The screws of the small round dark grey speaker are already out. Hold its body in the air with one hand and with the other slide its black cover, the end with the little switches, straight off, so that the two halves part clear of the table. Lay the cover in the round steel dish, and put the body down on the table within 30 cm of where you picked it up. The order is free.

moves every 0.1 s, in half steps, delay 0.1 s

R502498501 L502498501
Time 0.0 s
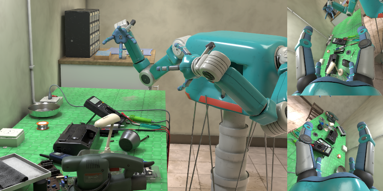C514 R476552721497524403400505505126t500427623i572500623m500572623r428500623e516600772 L533554583460518590591497541126t500573623i573500623m500427623r427500623e610588550

Li502500499r498500499
Li508500496r492500496
Li514500492r486500492
Li519500488r481500488
Li514500491r486500491
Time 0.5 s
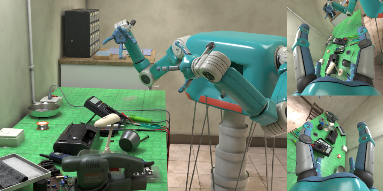C514 R476552721497524403400505505126t500427623i572500623m500572623r428500623e516600772 L533554583460518590591497541126t500573623i582500618m500427623r418500618e610588550

Li511500492r489500492
Li505500496r495500496
Li504500497r496500497
Lt500499500m500501500
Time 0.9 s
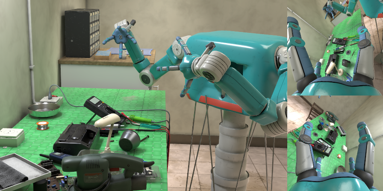C514 R476552721497524403400505505126t500427623i572500623m500572623r428500623e516600772 L533554583460518590591497541126t500573623i595500610m500427623r405500610e610588550

L497500501495502502500t500491500m500509500
L492506503488504503500t500488500m500512500
L485512504481508505500t500489500m500511500
L482518507475510507500t500494500m500503500
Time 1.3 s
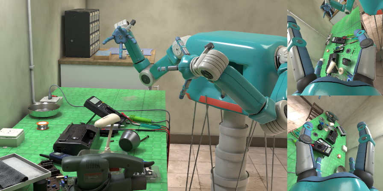C514 R476552721497524403400505505126t500427623i572500623m500572623r428500623e516600772 L532556584462523590592501539112t500563624i597500608m500437624r403500608e609587550

L479522508470512509500t500490502i498500502m500518502r502500502
L478526510466512509500t500503500i499500500m500503500r501500500
L476528511464512508500t500502499m500501499
L477530514464510508500t500501498
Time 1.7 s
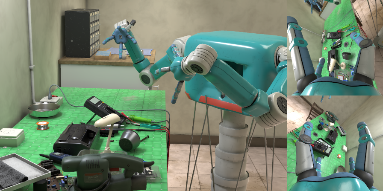C514 R476552721497524403400505505126t500427623i572500623m500572623r428500623e516600772 L527562585468541585595514529098t500558624i595500610m500447625r405500610e604581550

L478530515464510508500t500489500i501500499m500516499r499500499
L478532515464508508500t500472498i500500499m500540493r500500499
L476532516461508509500t500501500i502500498m500497500r498500498
L477532518461508509500i502500498r498500498
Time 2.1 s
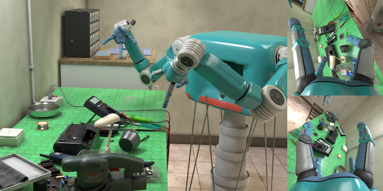C514 R476552721497524403400505505126t500427623i572500623m500572623r428500623e516600772 L522570588471561573595526517061t500542623i592500613m500467622r408500613e599576551

L479532519463506510500i505500496m500476501r495500496
L479534519464506508500
L478536521464506508500i506500495r494500495
L477536523463504510500i503500497r497500497
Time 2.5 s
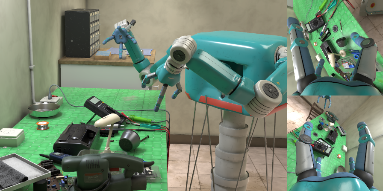C514 R477552721497524403400505505126t500427623i572500623m500572623r428500623e516600772 L517578591470578555594534503098t500556623i594500610m500445623r406500610e596573552

L477536523463504510500i501500499r499500499
L480536522463504510500i501500499r499500499
L479538523463502510500
L480538526463502510500
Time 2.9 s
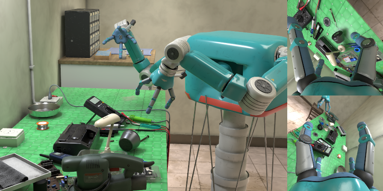C514 R476552721497524403400505505126t500427623i572500623m500572623r428500623e516600772 L512587595465588533591540490100t500557623i595500610m500444623r405500610e592571555

L480536526465502511500e480502522
L481534522467502510500e480504522
L484532521471500507500
L486526518475500507500
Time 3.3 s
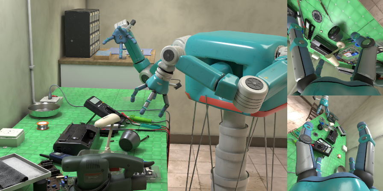C514 R477552721497524403400505505126t500427623i572500623m500572623r428500623e516600772 L507595599460591510588542478100t500557623i595500609m500444623r405500609e588571559

L490518513482500505500
L494512508487500505500
L498506505492500503500
hold
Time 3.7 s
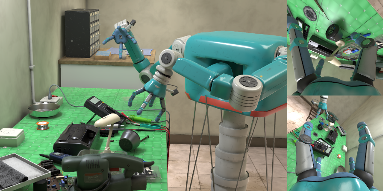C514 R476552721497524403400505505126t500427623i572500623m500572623r428500623e516600772 L505600601456590499587542473100t500557623i595500609m500444623r405500609e585570562

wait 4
L502496501
hold
hold
L499500502t500499500i501500499m500501500r499500499
L491516500t500495500m500505500
L483538499
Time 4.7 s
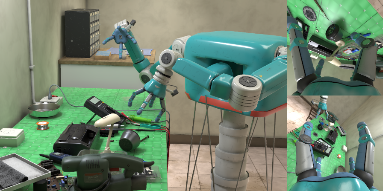C514 R476552721497524403400505505126t500427623i572500623m500572623r428500623e516600772 L505600602456590498587542473099t500556623i595500609m500444623r405500609e585570562

L474558500m500505500
L467570501501500498500t500498500m500504500e492534527
L465574500
L467572501t500498500m500502500
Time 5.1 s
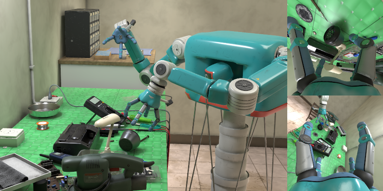C514 R476552721497524403400505505126t500427623i572500623m500572623r428500623e516600772 L499612601457590499587541473089t500552623i595500610m500449623r405500610e583575566

L471562501t500501500
L478548499t500491500i500500499m500516499r500500499
L485532500t500498500i501500499m500501500r499500499
L491520500t500490499i501500499m500512499r499500499
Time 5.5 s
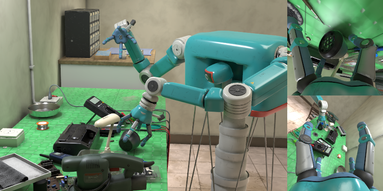C514 R476552721497524403400505505126t500427623i572500623m500572623r428500623e516600772 L493625601457590499587541473083t500550623i594500610m500454623r406500610e581580572

L496508500t500502500m500493500
Lt500503500i503500497r497500497
hold
hold
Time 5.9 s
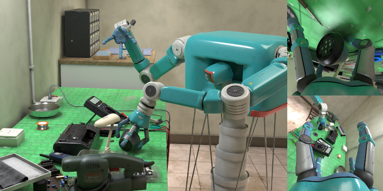C514 R476552721497524403400505505126t500427623i572500623m500572623r428500623e516600772 L491629601457590499587541473078t500546623i593500611m500455623r407500611e581581573

R503498488501496507500t500504500i496500500m500496500r504500500 Lt500496500m500505500
R506498472502492512500t500512500i488500500m500488500r512500500 Lt500495500m500505500
R509496458504490517500 Lt500495500m500505500
R513496451504488521500t500510499i490500499m500490499r510500499 Lt500495500m500505500
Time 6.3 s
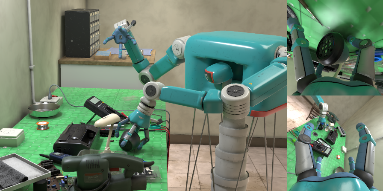C514 R477552718499525403400501502121t500432624i567500624m500567624r433500624e515600771 L491629601457590499587541473077t500545623i593500611m500455623r407500611e581581573

R514498443504486526500t500507499i490500499m500490499r510500499 Lt500495500m500505500
R514498438504484526500t500505500i491500500m500491500r509500500 Lt500495500m500505500
R515498437506482527500t500505500i495500500m500495500r505500500 Lt500498500m500505500
R515498437505484528500t500504500i499500500m500499500r501500500 Lm500501500
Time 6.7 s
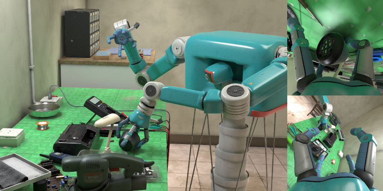C514 R480552706504528404402483491097t500444623i554500623m500554623r446500623e510601766 L491629601457590499587541473067t500540623i593500611m500460623r407500611e581581573

R515498435505484528500t500507501i482500499m500482499r518500499 Lt500483495i502500498m500524493r498500498
R514498434504484526500t500499500i498500500m500498500r502500500 L502494501t500467486i499500500m500544478r501500500
R514500434504484526500t500505500i491500500m500491500r509500500 L508478501t500458477i497500503m500553463r503500503
R515500435506484527500t500500499i507500500m500507500r493500500 L519456502i496500503m500552464r504500503
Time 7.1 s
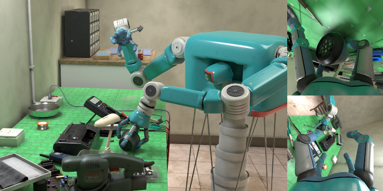C514 R483552692509533406409465478081t500449624i544500623m500544623r456500623e503599760 L491628601457590499587541473062t500538623i592500612m500463623r408500612e581581573

R516500433505484528500t500501500 L530434500502498501500t500459477i496500503m500552463r504500503
R516500433505484528500 L537420501503496499500
R517502431504484526500 L539410500505494498500t500460478i496500503m500553463r504500503
R517502431504484526500 L541404501507488499500
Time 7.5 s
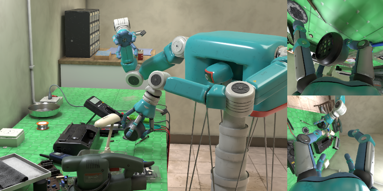C514 R486553677513539409421448466086t500450623i550500623m500550623r450500623e496596753 L497616601457590499587541474061t500537622i587500616m500463622r413500616e583576567

R517502427503484528500 L537404501511482496500
R517504427505484528500 L530408502516476494500
R517508422506484527500 L519420502518472495500e495476498
R517510420506484527500 L511434500518470495500
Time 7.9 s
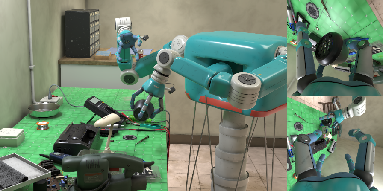C514 R490554661516545412438435456087t500450623i551500623m500551623r449500623e489592745 L505597601460591501591540489061t500537622i584500618m500463622r416500618e584568562

R519512417504484526500 L504448502518470493500
R519514417502486525500 L497456501518470495500
R520518415502488520500 L493462501518470495500
R519524417504490517500 L491468500515474496500
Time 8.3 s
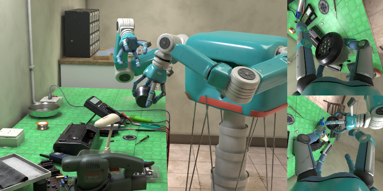C514 R494558643517551416457427447087t500450623i551500623m500551623r449500623e482587733 L506586602463593505592536515061t500537622i584500618m500463622r416500618e582564563

R518528423503492514500 L490474502512478497500
R514530432500494509500 L493478501511482496500
R513528445500498504500 L495482502508488497500
R510524456e509516465 L497488503504492500500
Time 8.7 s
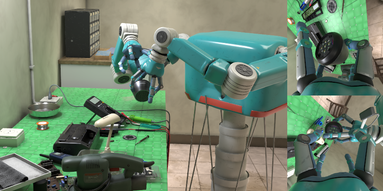C514 R497565626517555418469424443087t500450623i551500623m500551623r449500623e480586720 L503580602465593508589531534061t500537622i584500618m500463622r416500618e580561565

R509516469e509516474 L499492502502496501500
R507510479 L502494501502498501500
R502504490
R501500498
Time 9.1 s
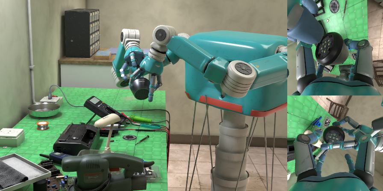C514 R499569618516555418469424443087t500450623i551500623m500551623r449500623e481589714 L503579602465593509588529538061t500537622i584500618m500463622r416500618e579560566

hold
hold
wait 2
R503494503
hold
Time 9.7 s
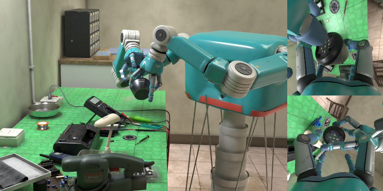C514 R499570618516555418469424443087t500450623i551500623m500551623r449500623e482589714 L503579602465593509588530538061t500537622i584500618m500463622r416500618e579560566

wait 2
Li508500493
hold
Li508500493
Li508500493
Li508500493
Li508500493
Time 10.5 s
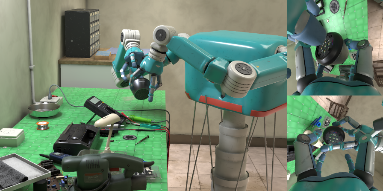C514 R499569618516555418469424443087t500450623i551500623m500551623r449500623e481589714 L503579602465593509588530538061t500537622i589500615m500463622r416500618e579560566

Li508500493
hold
hold
R504508491496498500500
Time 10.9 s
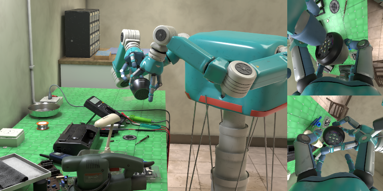C514 R499569618516555418469424443087t500450623i551500623m500551623r449500623e481589714 L503579602465593509588530538061t500537622i596500609m500463622r416500618e579560566

R505520478494498499500
R506526470492500499500
R507524468
R508520473496500498500
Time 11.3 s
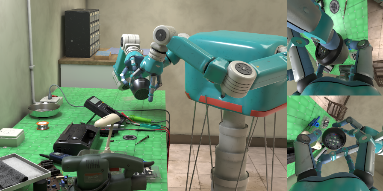C514 R500573614517551416469422446087t500450623i551500623m500551623r449500623e484593713 L503579602465593509588530538061t500537622i598500607m500463622r416500618e579560566

R507512479
R504506491
hold
hold
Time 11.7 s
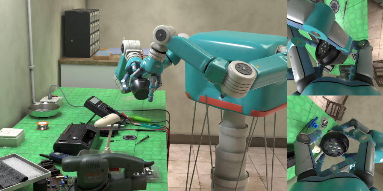C514 R501577609518550415469421447087t500450623i551500623m500551623r449500623e485595710 L503579602465593509588530538061t500537622i598500607m500463622r416500618e579560566

R502496501
Rt500505500i496500500m500496500r504500500
Rt500513500i488500500m500488500r512500500
R499498502i488500500m500488500r512500500
R499498502501502503500t500511500i488500500m500488500r512500500
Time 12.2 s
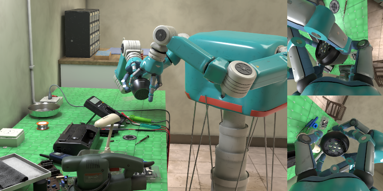C514 R501577609518550415469421447079t500455623i547500623m500547623r453500623e485595710 L503579602465593509588530538061t500537622i598500607m500463622r416500618e579560566

Rt500505499i493500499m500493499r508500499
R502496501500500500500r506500499
hold
hold
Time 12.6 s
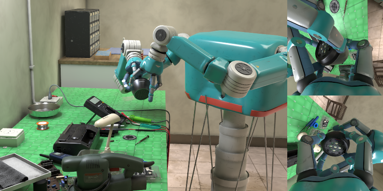C514 R501577609517551415469421447068t500459623i540500623m500541623r459500623e485595710 L503579602464593509587530538061t500537622i598500607m500463622r416500618e579560566

hold
hold
hold
hold
Rt500502500i497500500m500497500r503500500
Rt500500501i500500501m500499500r501500500
R501496503t500498500i502500500m500502500r498500500
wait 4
Rt500505500i495500500m500495500r505500500
hold
